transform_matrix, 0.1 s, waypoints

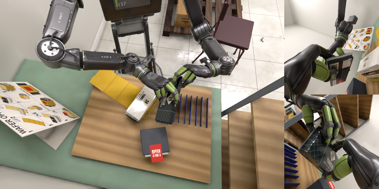R 540 63 194, 73 25 -64, 42 57 71, 75, tips 15 3 124, 23 92 125, 6 92 125, -10 40 58, -22 41 53. L 492 114 213, 44 -78 -45, 35 61 -71, 18, tips 17 -29 124, 24 -63 126, 7 -62 126, -10 -43 55, -22 -42 50. Base. Camera 737 -72 797, -37 5 -93, 20 98 -2
right matrix: -0.540 0.422 0.728 0.540 0.784 0.566 0.254 0.063 -0.305 0.709 -0.636 0.194; gripper: 0.075; thumb: 0.015 0.003 0.124; index: 0.023 0.092 0.125; middle: 0.006 0.092 0.125; ring: -0.010 0.040 0.058; little: -0.022 0.041 0.053
left matrix: -0.825 0.355 0.440 0.492 -0.151 0.611 -0.777 0.114 -0.544 -0.707 -0.451 0.213; gripper: 0.018; thumb: 0.017 -0.029 0.124; index: 0.024 -0.063 0.126; middle: 0.007 -0.062 0.126; ring: -0.010 -0.043 0.055; little: -0.022 -0.042 0.050
base: 0.000 0.000 0.000

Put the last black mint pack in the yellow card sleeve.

right matrix: -0.541 0.422 0.728 0.539 0.785 0.565 0.255 0.063 -0.304 0.709 -0.637 0.195; gripper: 0.060; thumb: 0.016 0.016 0.126; index: 0.024 0.086 0.126; middle: 0.006 0.088 0.125; ring: -0.010 0.041 0.057; little: -0.022 0.042 0.051
left matrix: -0.825 0.353 0.441 0.492 -0.148 0.618 -0.772 0.114 -0.545 -0.702 -0.458 0.213; gripper: 0.028; thumb: 0.017 -0.024 0.124; index: 0.024 -0.069 0.126; middle: 0.008 -0.068 0.126; ring: -0.010 -0.042 0.056; little: -0.021 -0.041 0.051
